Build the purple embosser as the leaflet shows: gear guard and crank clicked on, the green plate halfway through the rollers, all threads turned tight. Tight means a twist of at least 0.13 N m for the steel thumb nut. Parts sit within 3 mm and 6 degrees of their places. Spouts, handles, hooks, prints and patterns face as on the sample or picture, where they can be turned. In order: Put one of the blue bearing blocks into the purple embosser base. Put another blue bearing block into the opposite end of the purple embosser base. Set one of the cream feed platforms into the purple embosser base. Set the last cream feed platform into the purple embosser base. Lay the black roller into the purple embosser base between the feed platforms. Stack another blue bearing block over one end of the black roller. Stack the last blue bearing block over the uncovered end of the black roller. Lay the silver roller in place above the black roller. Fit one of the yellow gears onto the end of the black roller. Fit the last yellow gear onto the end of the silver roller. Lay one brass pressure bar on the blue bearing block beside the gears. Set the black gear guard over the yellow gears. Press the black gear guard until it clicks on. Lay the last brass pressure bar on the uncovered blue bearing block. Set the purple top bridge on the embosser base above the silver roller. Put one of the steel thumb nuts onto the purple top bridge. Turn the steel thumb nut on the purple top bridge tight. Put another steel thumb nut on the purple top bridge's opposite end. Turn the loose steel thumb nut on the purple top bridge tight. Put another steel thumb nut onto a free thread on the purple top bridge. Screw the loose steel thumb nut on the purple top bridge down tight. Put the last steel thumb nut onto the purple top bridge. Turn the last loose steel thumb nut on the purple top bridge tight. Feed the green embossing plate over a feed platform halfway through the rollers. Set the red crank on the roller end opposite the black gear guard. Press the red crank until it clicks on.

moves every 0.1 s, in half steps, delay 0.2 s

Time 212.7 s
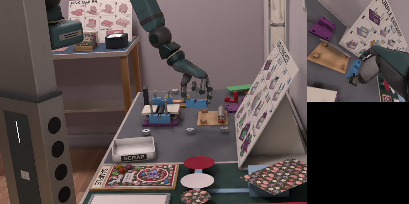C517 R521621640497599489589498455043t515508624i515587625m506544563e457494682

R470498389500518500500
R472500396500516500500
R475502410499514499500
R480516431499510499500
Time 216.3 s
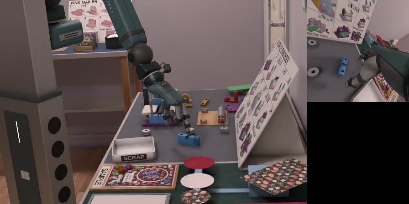C517 R503627603510599503554497416056t515498625i515596625m506543574e447504664

R490500496503508497500
R494500497501504499500
R499500499
hold
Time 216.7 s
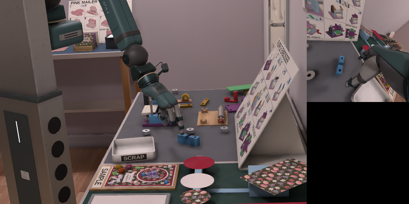C517 R500627602515599505545498411056t515498625i515596625m506543574e445504663

hold
B497500503
B488500513
B475499527
R499500499 B462499540
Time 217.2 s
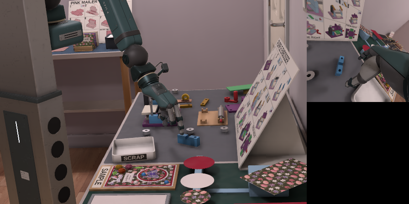C517 R501627602515599505546498411056t515498625i515596625m506543574e445504663

B451498549
R500500500 B443497558
R501500501 B439497563
B438497563
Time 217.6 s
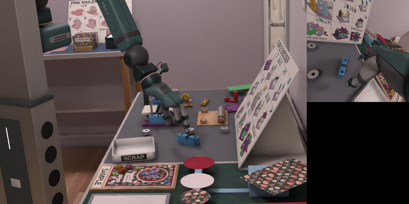C517 R504627603514599507557498418056t515498625i515596625m506543574e442504657

B440497563
B444497559
B452497550
R501500501 B462498539
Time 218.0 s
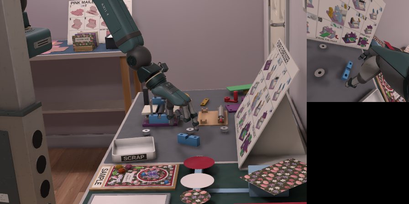C517 R509627605513599510573498431056t515498625i515596625m506543574e437504644

B474499525
R501500501 B487499511
R500500500
hold
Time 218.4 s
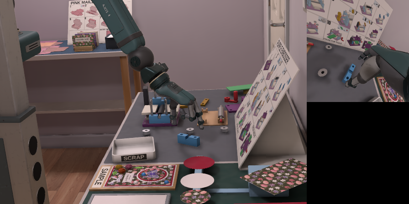C517 R512627606512599511578498438056t515498625i515596625m506543574e436504639

hold
hold
R501504501 B500500500
R503508503
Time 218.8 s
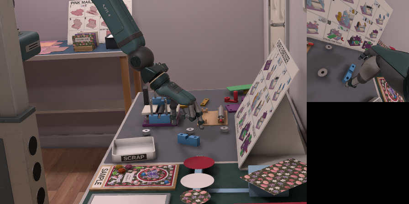C517 R512627606511599511578498438056t515498625i515596625m506543574e436504638

R503506503
hold
hold
hold
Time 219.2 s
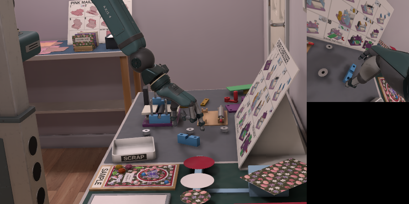C517 R512628606512599511578498438056t515498625i515596625m506543574e436505638

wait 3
R499510499
R497520500499498501500
R497530500
R500534500500500500500
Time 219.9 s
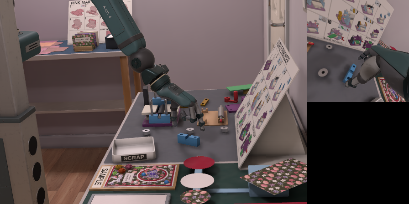C517 R512629606512599511578498438056t515498625i515596625m506543574e436506638

R500530500
R500522500
hold
hold
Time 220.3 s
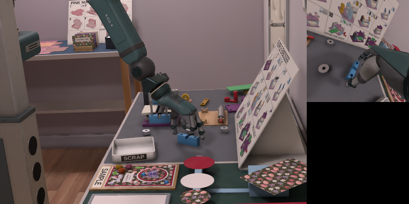C517 R512635606511599511579498438056t515498625i515596625m506543574e438511637

R500500500
hold
hold
hold
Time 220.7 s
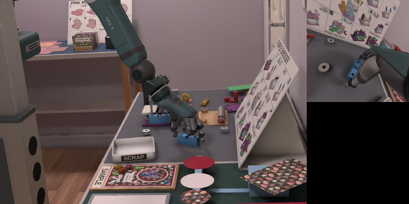C517 R512637606511599511579498438056t515498625i515596625m506543574e438512637

Rt500504500i500496500
hold
Rt500504500i500496500
Rt500504500i501496500
Rt500504500i501496500
Ri500496500
Rt500504500i500495500
Rt499500500i499500500
Rt500508500i500492500m500500499
Rt501517499i501483499m500500497
Rt502525498i502475498
